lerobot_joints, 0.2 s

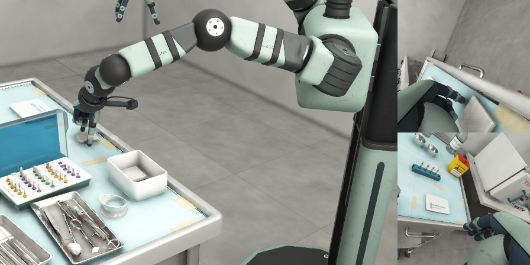R joints 144 -15 54 58 63 -35 -14, 559 59 1120, 0 0 -100, 100 0 0, 81, tips 13 -10 103, 18 89 104, 3 90 105, -11 90 102. L joints 111 7 -30 53 -62 -16 -34, 649 246 872, 16 8 -98, -49 87 -1, 46, tips 13 1 104, 13 -79 106, 5 -37 63, -8 -34 56. Torso joints 649. Camera 267 1405 1474, 8 -89 -44, -99 -11 5
{"right_j1.pos": 144.0, "right_j2.pos": -14.7, "right_j3.pos": 54.0, "right_j4.pos": 57.7, "right_j5.pos": 62.8, "right_j6.pos": -34.8, "right_j7.pos": -14.5, "right_grip.pos": 100, "right_thumb_x.pos": 12.5, "right_thumb_y.pos": -10.3, "right_thumb_z.pos": 103.3, "right_index_x.pos": 17.8, "right_index_y.pos": 89.0, "right_index_z.pos": 104.3, "right_middle_x.pos": 3.3, "right_middle_y.pos": 89.6, "right_middle_z.pos": 105.3, "right_ring_x.pos": -10.6, "right_ring_y.pos": 89.9, "right_ring_z.pos": 102.2, "left_j1.pos": 111.5, "left_j2.pos": 7.0, "left_j3.pos": -30.1, "left_j4.pos": 52.5, "left_j5.pos": -62.2, "left_j6.pos": -16.3, "left_j7.pos": -33.8, "left_grip.pos": 58, "left_thumb_x.pos": 12.5, "left_thumb_y.pos": 1.1, "left_thumb_z.pos": 104.5, "left_index_x.pos": 13.1, "left_index_y.pos": -79.2, "left_index_z.pos": 105.6, "left_middle_x.pos": 5.3, "left_middle_y.pos": -36.7, "left_middle_z.pos": 62.7, "left_ring_x.pos": -8.3, "left_ring_y.pos": -33.8, "left_ring_z.pos": 55.6, "t1.pos": 649.3}

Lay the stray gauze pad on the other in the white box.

{"right_j1.pos": 144.0, "right_j2.pos": -14.7, "right_j3.pos": 54.0, "right_j4.pos": 57.7, "right_j5.pos": 62.8, "right_j6.pos": -34.8, "right_j7.pos": -14.5, "right_grip.pos": 100, "right_thumb_x.pos": 12.5, "right_thumb_y.pos": -10.3, "right_thumb_z.pos": 103.3, "right_index_x.pos": 17.8, "right_index_y.pos": 89.0, "right_index_z.pos": 104.3, "right_middle_x.pos": 3.3, "right_middle_y.pos": 89.6, "right_middle_z.pos": 105.3, "right_ring_x.pos": -10.6, "right_ring_y.pos": 89.9, "right_ring_z.pos": 102.2, "left_j1.pos": 111.6, "left_j2.pos": 6.9, "left_j3.pos": -30.1, "left_j4.pos": 52.6, "left_j5.pos": -62.3, "left_j6.pos": -16.2, "left_j7.pos": -33.7, "left_grip.pos": 48, "left_thumb_x.pos": 12.5, "left_thumb_y.pos": -5.9, "left_thumb_z.pos": 104.5, "left_index_x.pos": 12.1, "left_index_y.pos": -73.3, "left_index_z.pos": 105.6, "left_middle_x.pos": 5.2, "left_middle_y.pos": -36.7, "left_middle_z.pos": 62.9, "left_ring_x.pos": -8.8, "left_ring_y.pos": -33.8, "left_ring_z.pos": 55.2, "t1.pos": 649.3}
